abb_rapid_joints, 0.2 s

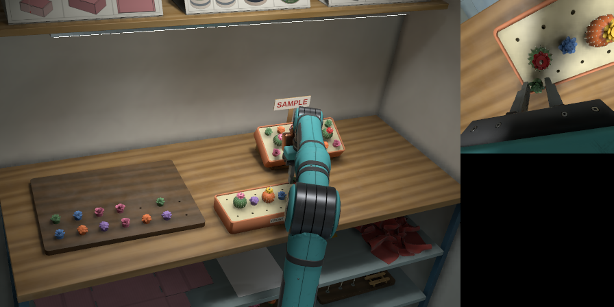R joints 19 13 89 0 78 -20, 743 -239 77, 0 0 -100, -1 100 0, 31. Base. Camera -756 440 1190, 81 -24 -54, -22 -97 10
MoveAbsJ [19.4,12.6,89.0,0.1,78.2,-19.8], vmax, fine, tool0;
g_MoveTo 30.6;
Set_base [0.0,0.0,0.0];

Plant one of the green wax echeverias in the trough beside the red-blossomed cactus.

MoveAbsJ [19.4,12.6,89.7,0.1,77.5,-19.8], vmax, fine, tool0;
g_MoveTo 27.9;
Set_base [-0.1,0.0,0.0];
